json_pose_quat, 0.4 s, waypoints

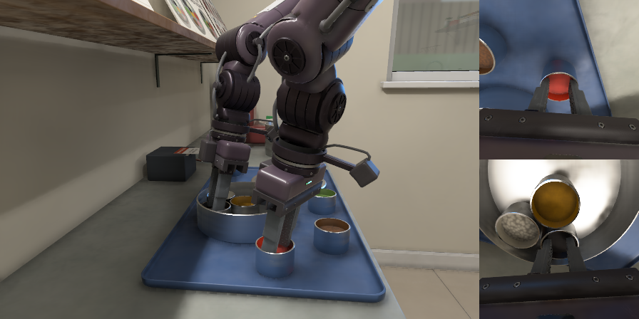R 546 34 53, 18 11 -98, -51 86 0, 21. L 431 163 47, 18 -11 -98, 50 87 0, 29. Base. Camera 423 607 280, 13 -96 -24, -99 -13 -1
{"right": {"position": [0.546, 0.034, 0.053], "rotation": [0.104, -0.262, 0.959, 0.029], "gripper": 0.021}, "left": {"position": [0.431, 0.163, 0.047], "rotation": [0.102, 0.255, 0.961, -0.028], "gripper": 0.029}, "base": [0.000, 0.000, 0.000]}

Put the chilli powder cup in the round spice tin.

{"right": {"position": [0.546, 0.026, 0.075], "gripper": 0.017}, "left": {"position": [0.431, 0.162, 0.072], "gripper": 0.032}}
